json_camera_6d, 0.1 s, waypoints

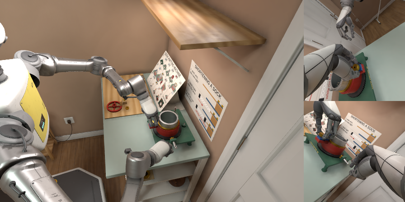R 60 252 870, 27 50 82, 67 -71 21, 7, tips 17 39 135, 26 62 136, 7 62 135, -10 43 72. L -4 115 1008, 17 66 73, -49 -59 64, 24, tips 16 -33 135, 26 -73 136, 7 -74 135, -11 -43 71. Base. Camera 898, 4 -75 -66
{"right": {"position": [0.060, 0.252, 0.870], "rotation": [-0.687, -0.500, 0.528, 0.675, -0.709, 0.206], "gripper": 0.007, "thumb": [0.017, 0.039, 0.135], "index": [0.026, 0.062, 0.136], "middle": [0.007, 0.062, 0.135], "ring": [-0.010, 0.043, 0.072]}, "left": {"position": [-0.004, 0.115, 1.008], "rotation": [-0.853, 0.472, -0.224, -0.493, -0.585, 0.643], "gripper": 0.024, "thumb": [0.016, -0.033, 0.135], "index": [0.026, -0.073, 0.136], "middle": [0.007, -0.074, 0.135], "ring": [-0.011, -0.043, 0.071]}, "base": [0.000, 0.000, 0.000]}

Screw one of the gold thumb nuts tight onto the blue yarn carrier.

{"right": {"position": [0.060, 0.252, 0.870], "rotation": [-0.678, -0.504, 0.534, 0.684, -0.698, 0.210], "gripper": 0.006, "thumb": [0.016, 0.039, 0.135], "index": [0.026, 0.062, 0.136], "middle": [0.007, 0.062, 0.135], "ring": [-0.010, 0.043, 0.072]}, "left": {"position": [-0.004, 0.116, 1.008], "rotation": [-0.910, 0.393, -0.132, -0.371, -0.628, 0.684], "gripper": 0.003, "thumb": [0.018, -0.057, 0.125], "index": [0.024, -0.057, 0.131], "middle": [0.006, -0.060, 0.130], "ring": [-0.011, -0.044, 0.068]}, "base": [0.000, 0.000, 0.000]}
